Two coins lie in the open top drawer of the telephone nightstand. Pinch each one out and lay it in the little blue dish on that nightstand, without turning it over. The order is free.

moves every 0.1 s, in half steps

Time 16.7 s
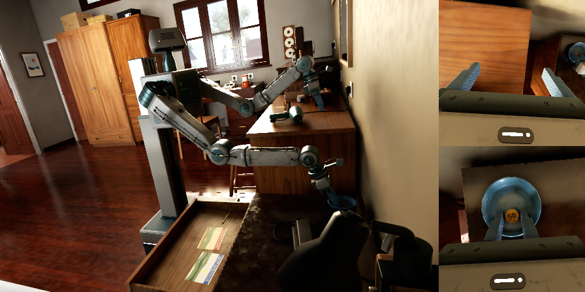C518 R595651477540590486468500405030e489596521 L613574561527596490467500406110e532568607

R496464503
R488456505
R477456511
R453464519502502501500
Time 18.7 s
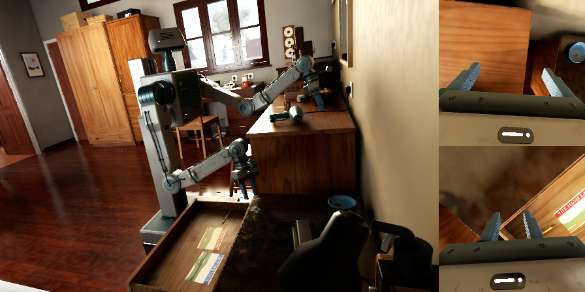C518 R511646504510598485415501448040e426629535 L613574561527596490467500406110e532568607

R352542558516542508500
R357544562514542507500
R359548566515540505500
R364548570515538505500
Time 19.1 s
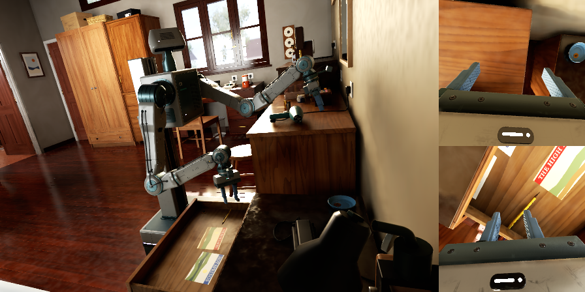C518 R489653513504600492405501468040e404628537 L613574561527596490467500406110e532568607

R367550574513536505500
R372550577512532504500
R376550577510526503500
R391546570
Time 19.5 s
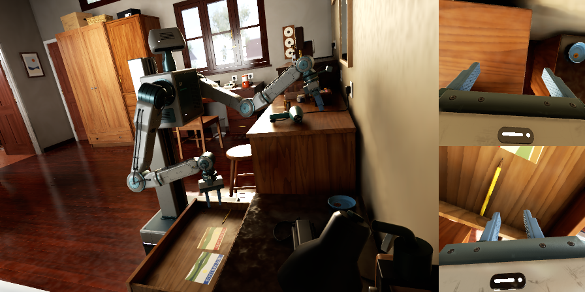C518 R470661524501600498401500485040e383623544 L613574561527596490467500406110e532568607

R409542561
R432538546502504501500
R452532532
R472522520
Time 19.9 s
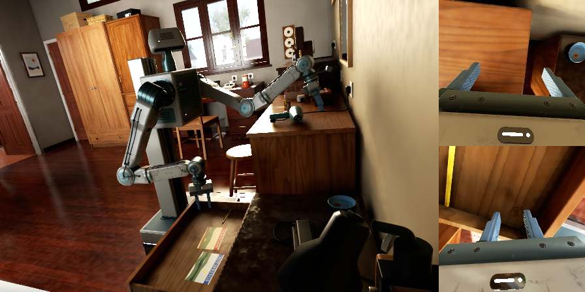C518 R458668532500600500401500489040e370618554 L613573561527596490467500406110e532568607

R486512511
hold
hold
hold
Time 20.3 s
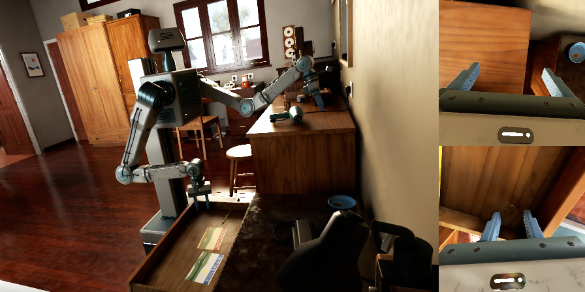C518 R456670533500600500401500489040e368617556 L613574561527596490467500406110e532568607

hold
hold
hold
R501498503
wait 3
R501506503
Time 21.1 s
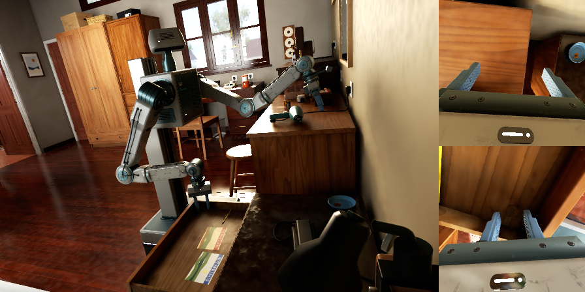C518 R456670533500600500401500489040e368617556 L613574561527596490467500406110e532568607

R501514503
R501520503
R501520503
R501516503
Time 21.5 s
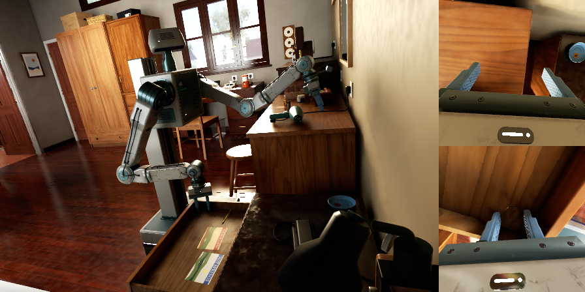C518 R456672533500600500401500489040e369617557 L613574561527596490467500406110e532568607

R499512502
hold
R500502500
hold
R500500500500500500460
hold
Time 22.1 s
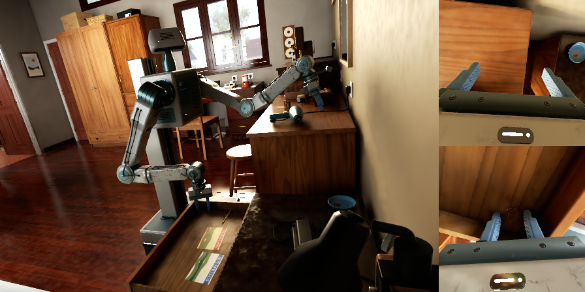C518 R456674533500600500401500489040e369617558 L613573561527596490467500406110e532568607

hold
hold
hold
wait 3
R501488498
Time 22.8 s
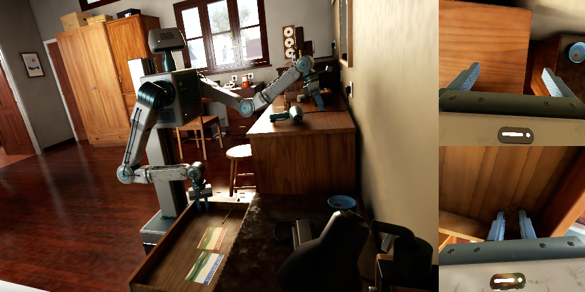C518 R457674533500600500401500489024e369617557 L613574561527596490467500406110e532568607

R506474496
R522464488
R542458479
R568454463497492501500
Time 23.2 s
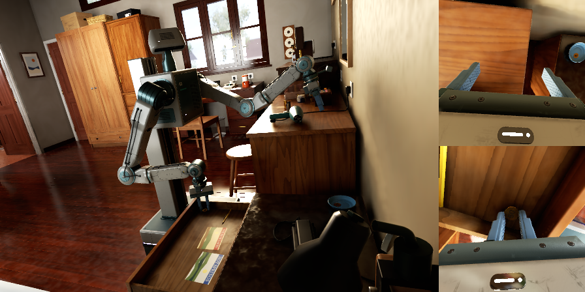C518 R459670532500600500401500489024e371619555 L613573561527596490467500406110e532568607

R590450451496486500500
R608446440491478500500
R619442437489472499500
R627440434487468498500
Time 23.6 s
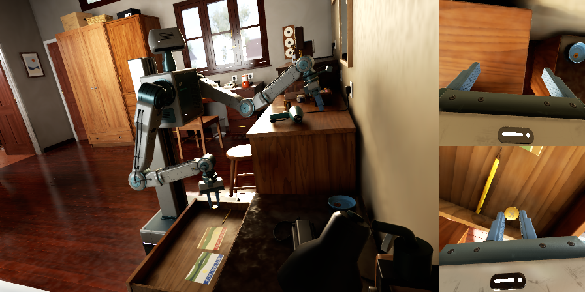C518 R474663524500600497402500480025e388625548 L613574561527596490467500406110e532568607

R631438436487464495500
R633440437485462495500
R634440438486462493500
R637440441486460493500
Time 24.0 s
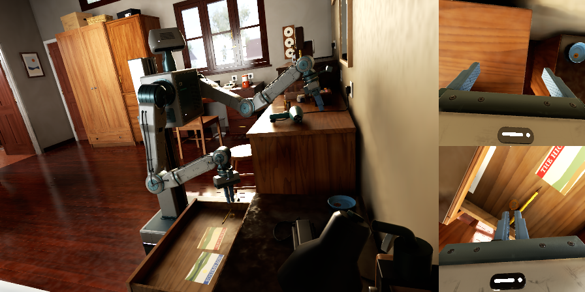C518 R494654514504599490408500461000e410629542 L613574561527596490467500406110e532568607

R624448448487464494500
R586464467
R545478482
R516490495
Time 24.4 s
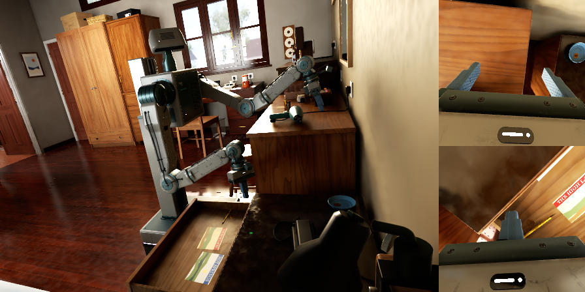C518 R509648507508599486415500448000e425629539 L613574561527596490467500406110e532568607

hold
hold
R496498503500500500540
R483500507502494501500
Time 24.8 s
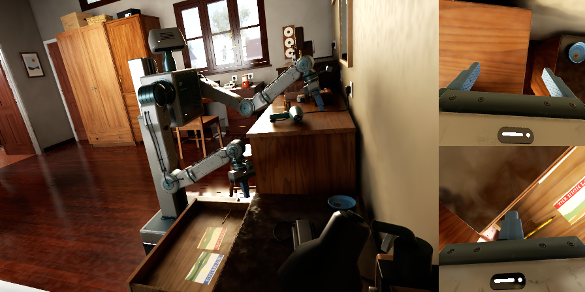C518 R510647507508599486415500447000e426629539 L613574561527596490467500406110e532568607

R467502512502488501500
R451508518505476503500
R442514522507466504500
R441522524508458506500
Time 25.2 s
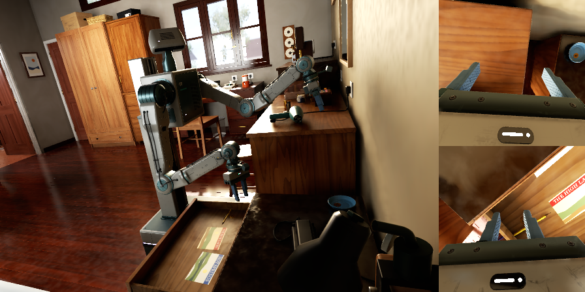C518 R503649509509599489422500437040e419629538 L613573561527596490467500406110e532568607

R444530523509454509500
R452538520509452509500
R458544517508452511500
R463552515506452510500
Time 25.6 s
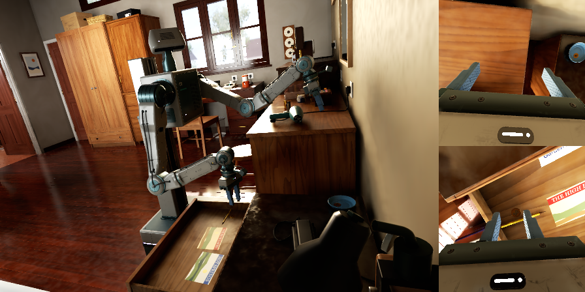C518 R496655512506600496440500420040e410629537 L613574561527596490467500406110e532568607

R467554512506452510500
R471562512506454510500
R475564510504456509500
R483560507504468506500
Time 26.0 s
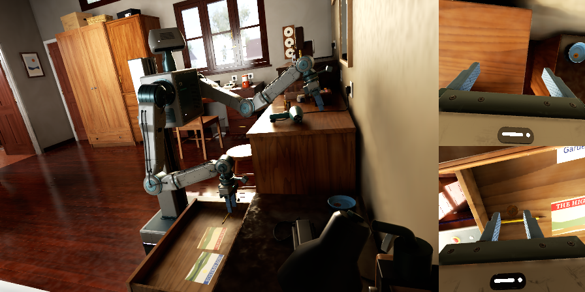C518 R492665514501600499461500408040e406628538 L613574561527596490467500406110e532568607

R488550505
R495532502
hold
R499504502
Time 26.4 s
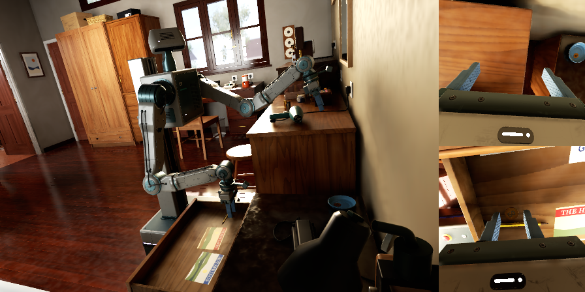C518 R491670514500600500466500406040e404628539 L613574561527596490467500406110e532568607

hold
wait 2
R499504502
R499510502499500502500
R496516503
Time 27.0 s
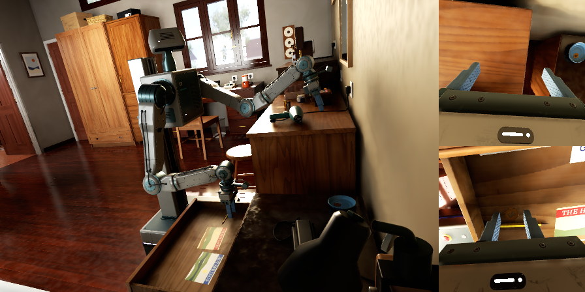C518 R491671514500600500466500406040e404628540 L613574561527596490467500406110e532568607

R498516504
R499512502
R499508502
hold
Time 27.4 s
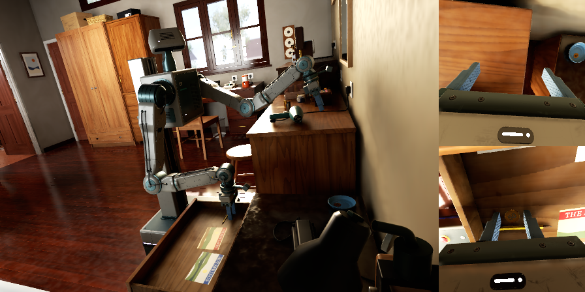C518 R490673514499600500466500406040e405629541 L613574561527596490467500406110e532568607

hold
R497500501500500500460
hold
hold
hold
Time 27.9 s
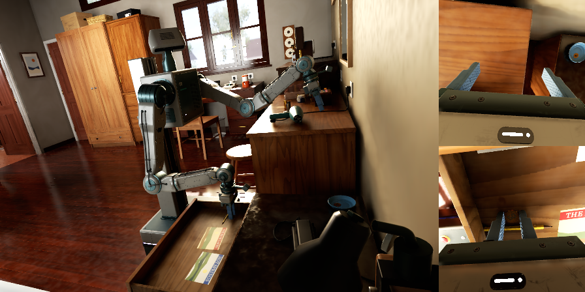C518 R490674515500600500466500406025e404629541 L613574561527596490467499406110e532568607

hold
R500500500
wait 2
R500482500
R502462501
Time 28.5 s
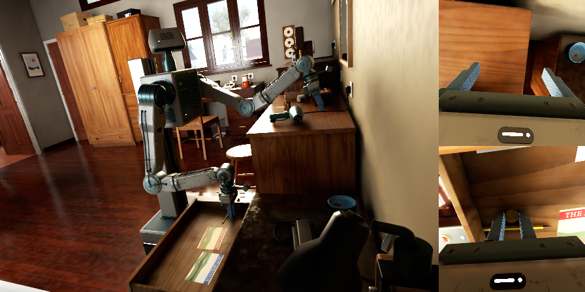C518 R490673514499600500466500406024e404629540 L613574561527596490467500406110e532568607

R513432497499500497500
R527408491497500496500
R550392480497500492500
R575388471496500489500
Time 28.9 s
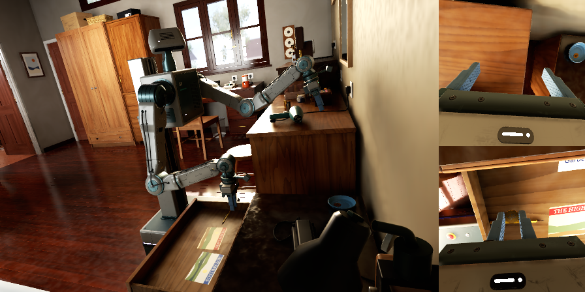C518 R495660513502600499466500406024e408629537 L613573561527596490467500406110e532568607

R599394460496498487500
R616404456494498486500
R627420452495498484500
R637432450493500483500
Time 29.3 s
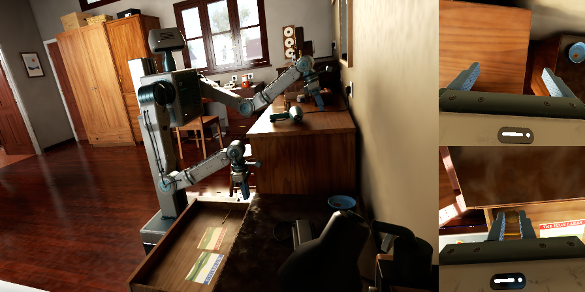C518 R512646506509600497467500406024e425628531 L613574561527596490467500406110e532568607

R642446449494500481500
R648454447492500480500
R649466445492498480500
R652472447493498479500
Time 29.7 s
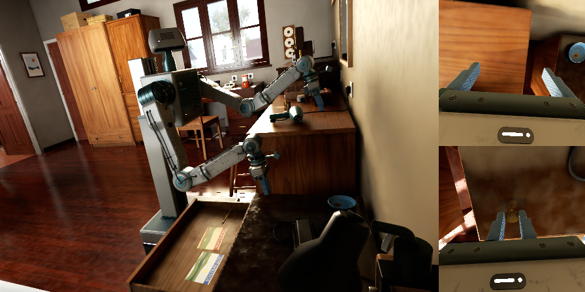C518 R535640497519598493467500405024e444624527 L613574561527596490467500406110e532568607

R652482447493498479500
R654486448493500479500
R653494449492500480500
R653498449492500480500
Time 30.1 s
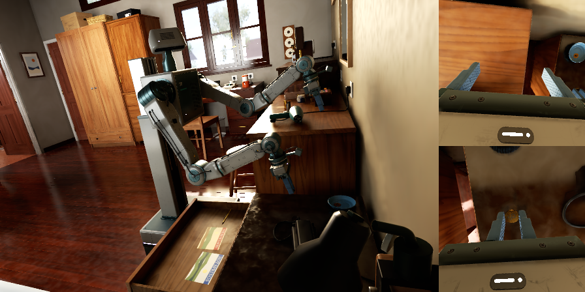C518 R558638489528595491468500405024e460617525 L613574561527596490467500406110e532568607

R652504451492500480500
R652508451494498481500
R649512454493498483500
R643516456494498486500
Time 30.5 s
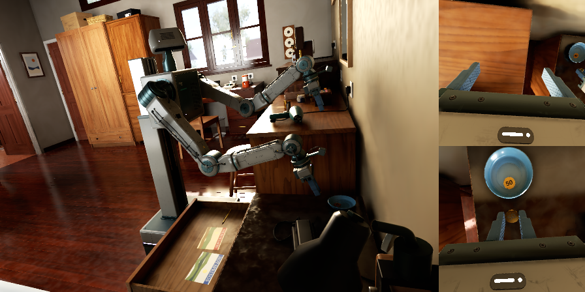C518 R581640482537592488468500405024e476607523 L613574561527596490467500406110e532568607

R627518461
R610520468496500494500
R583518477
R559516485
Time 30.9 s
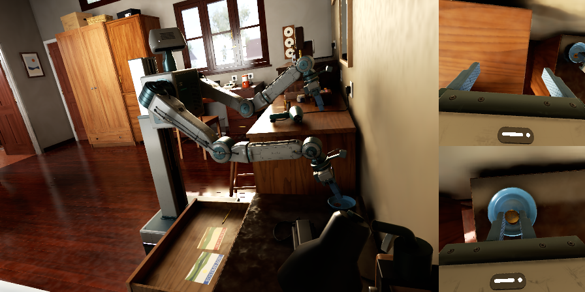C518 R598643476540591486468500405024e491593520 L613574561527596490467500406110e532568607

R533512492
hold
hold
hold
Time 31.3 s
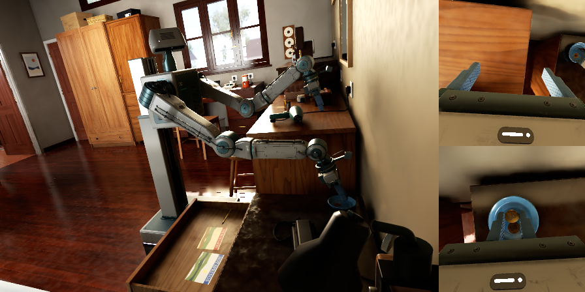C518 R601645475540591486468500405024e496587519 L613574561527596490467500406110e532568607

hold
hold
R499508502
R500518500501500498500
R500528500
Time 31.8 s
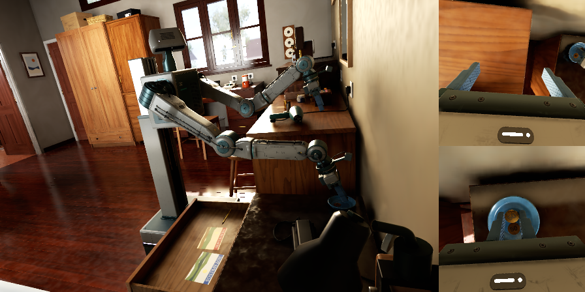C518 R601647475540591486468500405024e496587519 L613574561527596490467500406110e532568607

R498530499
R497524501
R497518501
hold
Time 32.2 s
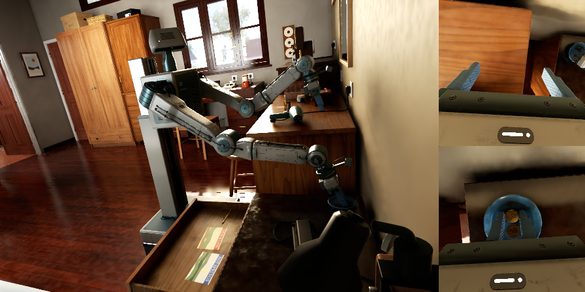C518 R601651475541590487468500405024e497585519 L613574561527596490467500406110e532568607

R499502502500500500510
R498498504500500500505
hold
hold
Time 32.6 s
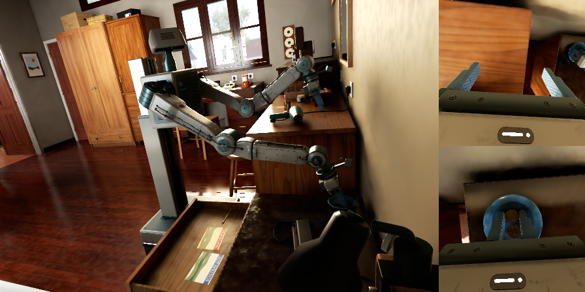C518 R602652475541590487468500405029e497585519 L613574561527596490467500406110e532568607

R497496501
hold
R497492501
R497480501
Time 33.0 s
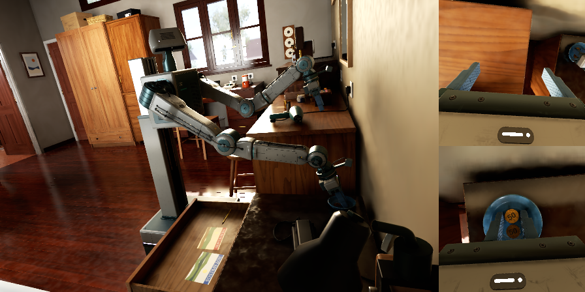C518 R602651475541590487468500405029e497585519 L613574561527596490467500406110e532568607

R496466503
R497444501
R496426503
R497408501
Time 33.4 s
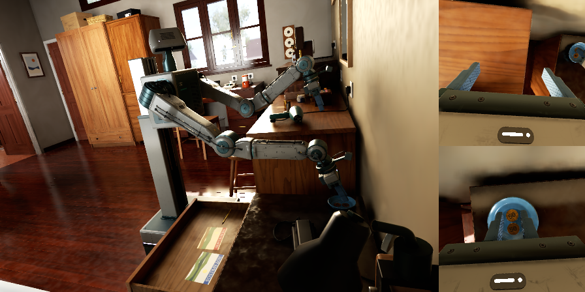C518 R601644475541590487468500405029e496587519 L613574561527596490467500406110e532568607

R496398503500500500540
R497400501500500500540
R499408502500500500540
R499426502500500500540
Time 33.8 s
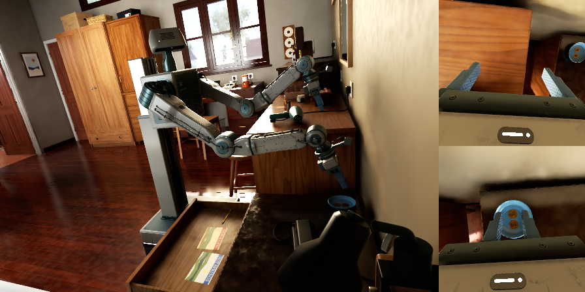C518 R601629475541590487468500405044e496587518 L613574561527596490467500406110e532568607

R499442502500500500540
R496464503500502500540
R498480504500502500540
R498490504500500500540
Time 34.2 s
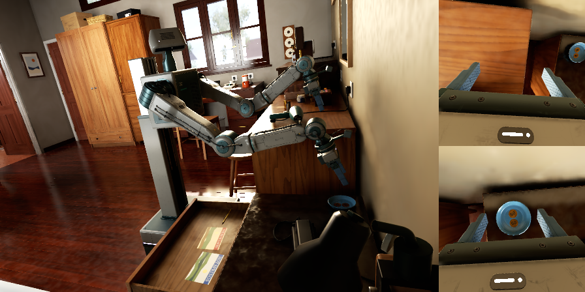C518 R601624475541590487468500405099e496586518 L613574561527596490467500406110e532568607

R499494502500500500522
hold
hold
hold
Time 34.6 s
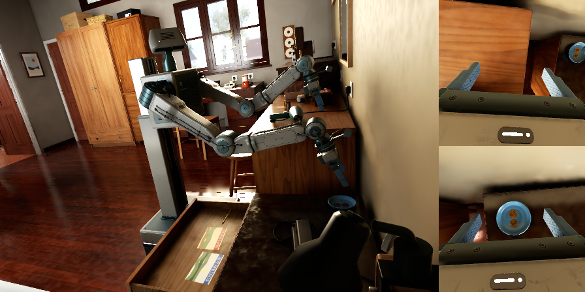C518 R601624475540590487468500405110e496586518 L613574561527596490467500406110e532568607

hold
hold
hold
hold
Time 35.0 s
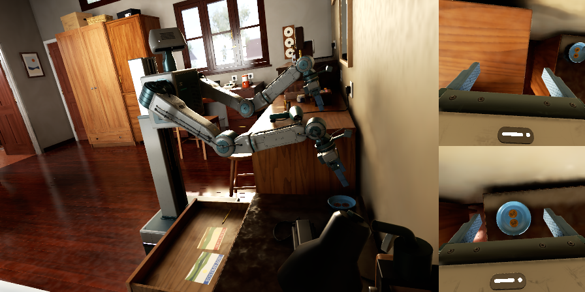C518 R601624475540590487468500405110e496586518 L613574561527596490467500406110e532568607

hold
R498496504
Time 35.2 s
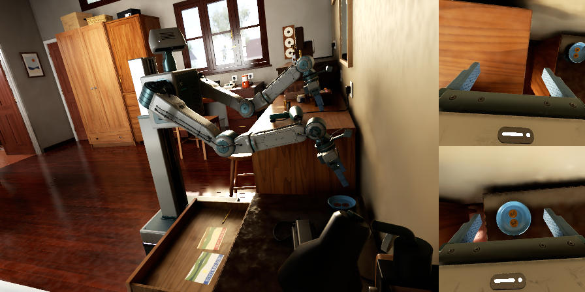C518 R601624475540590487468500405110e496586518 L613574561527596490467500406110e532568607

hold
hold
hold
hold
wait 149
done
